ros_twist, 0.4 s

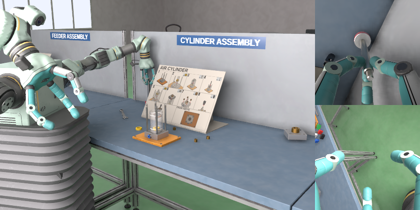R 444 -479 309, 65 -11 -75, -74 13 -66, 86, tips 0 -51 147, 45 25 147, -45 25 147. L 297 801 141, 8 14 -99, -42 90 9, 10, tips 0 13 147, 11 -6 147, -11 -7 147. Base. Camera 803 -1148 504, -22 94 -24, 97 22 -2

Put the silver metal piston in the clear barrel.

right_twist: {linear: {x: 0.000, y: 0.000, z: 0.000}, angular: {x: 0.00, y: 0.00, z: 0.00}}
right_gripper: {position: 0.086}
right_thumb: {thumb_x: 0.000, thumb_y: 0.000, thumb_z: 0.000}
right_index: {index_x: 0.000, index_y: 0.000, index_z: 0.000}
right_middle: {middle_x: 0.000, middle_y: 0.000, middle_z: 0.000}
left_twist: {linear: {x: 0.029, y: -0.084, z: 0.233}, angular: {x: 0.00, y: 0.06, z: -0.31}}
left_gripper: {position: 0.006}
left_thumb: {thumb_x: 0.000, thumb_y: -0.012, thumb_z: -0.009}
left_index: {index_x: -0.014, index_y: 0.009, index_z: -0.014}
left_middle: {middle_x: 0.014, middle_y: 0.009, middle_z: -0.013}
cmd_vel: {linear: {x: 0.000, y: 0.000}, angular: {z: 0.000}}
